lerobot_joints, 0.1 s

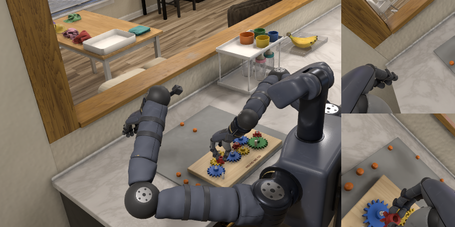R joints 92 42 -92 139 -127 94 -83, 414 -104 108, 1 0 -100, 100 0 1, 12, tips 15 33 124, 24 59 125, 7 61 125, -10 42 56, -22 42 51. L joints 103 43 -68 104 77 -95 51, 540 160 319, 0 0 -100, -99 13 0, 96, tips 15 12 123, 21 -106 124, 4 -106 125, -13 -107 122, -28 -104 102. Torso joints 722. Base. Camera -274 998 1109, 55 -66 -52, -80 -59 -10
{"right_j1.pos": 91.5, "right_j2.pos": 41.6, "right_j3.pos": -91.8, "right_j4.pos": 139.4, "right_j5.pos": -127.1, "right_j6.pos": 93.7, "right_j7.pos": -83.2, "right_grip.pos": 12, "right_thumb_x.pos": 15.0, "right_thumb_y.pos": 33.4, "right_thumb_z.pos": 123.8, "right_index_x.pos": 23.7, "right_index_y.pos": 59.1, "right_index_z.pos": 125.3, "right_middle_x.pos": 6.6, "right_middle_y.pos": 61.2, "right_middle_z.pos": 124.8, "right_ring_x.pos": -10.4, "right_ring_y.pos": 42.1, "right_ring_z.pos": 56.1, "right_little_x.pos": -22.0, "right_little_y.pos": 41.9, "right_little_z.pos": 51.1, "left_j1.pos": 103.2, "left_j2.pos": 42.6, "left_j3.pos": -68.0, "left_j4.pos": 104.0, "left_j5.pos": 77.0, "left_j6.pos": -95.2, "left_j7.pos": 51.1, "left_grip.pos": 100, "left_thumb_x.pos": 15.1, "left_thumb_y.pos": 12.0, "left_thumb_z.pos": 123.1, "left_index_x.pos": 21.1, "left_index_y.pos": -105.7, "left_index_z.pos": 124.2, "left_middle_x.pos": 4.0, "left_middle_y.pos": -106.2, "left_middle_z.pos": 125.3, "left_ring_x.pos": -12.5, "left_ring_y.pos": -106.9, "left_ring_z.pos": 121.5, "left_little_x.pos": -28.1, "left_little_y.pos": -104.4, "left_little_z.pos": 102.2, "t1.pos": 722.3, "forward.pos": 0.0, "left.pos": 0.0, "turn_left.pos": 0.0}

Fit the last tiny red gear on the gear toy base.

{"right_j1.pos": 91.4, "right_j2.pos": 38.0, "right_j3.pos": -91.3, "right_j4.pos": 140.0, "right_j5.pos": -126.1, "right_j6.pos": 96.2, "right_j7.pos": -79.9, "right_grip.pos": 0, "right_thumb_x.pos": 16.9, "right_thumb_y.pos": 47.9, "right_thumb_z.pos": 118.5, "right_index_x.pos": 22.1, "right_index_y.pos": 51.3, "right_index_z.pos": 122.6, "right_middle_x.pos": 6.2, "right_middle_y.pos": 54.7, "right_middle_z.pos": 122.1, "right_ring_x.pos": -10.6, "right_ring_y.pos": 42.3, "right_ring_z.pos": 56.0, "right_little_x.pos": -21.4, "right_little_y.pos": 41.5, "right_little_z.pos": 51.3, "left_j1.pos": 103.3, "left_j2.pos": 42.5, "left_j3.pos": -68.0, "left_j4.pos": 104.1, "left_j5.pos": 77.0, "left_j6.pos": -95.2, "left_j7.pos": 51.2, "left_grip.pos": 100, "left_thumb_x.pos": 15.1, "left_thumb_y.pos": 12.0, "left_thumb_z.pos": 123.1, "left_index_x.pos": 21.1, "left_index_y.pos": -105.7, "left_index_z.pos": 124.2, "left_middle_x.pos": 4.0, "left_middle_y.pos": -106.2, "left_middle_z.pos": 125.3, "left_ring_x.pos": -12.5, "left_ring_y.pos": -106.9, "left_ring_z.pos": 121.5, "left_little_x.pos": -28.1, "left_little_y.pos": -104.4, "left_little_z.pos": 102.2, "t1.pos": 722.5, "forward.pos": 0.0, "left.pos": 0.0, "turn_left.pos": 0.0}
